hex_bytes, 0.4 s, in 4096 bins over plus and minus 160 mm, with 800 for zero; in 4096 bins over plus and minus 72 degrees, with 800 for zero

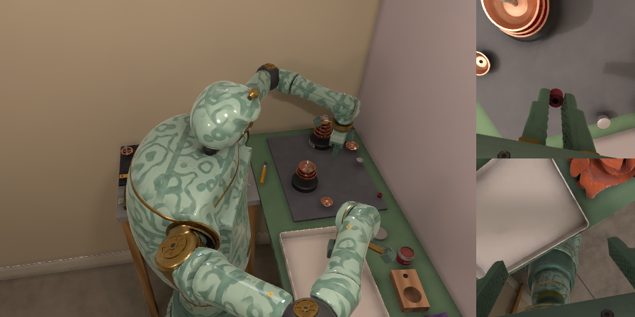R 254 905 532, 0 100 0, -19 0 -98, 110. L 359 1022 1092, 1 100 0, 41 0 91, 15. Base. Camera 1168, 0 69 72, 100 0 0

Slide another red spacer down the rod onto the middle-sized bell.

800800800800800800000B365857057F37FD7A6E7C800800800
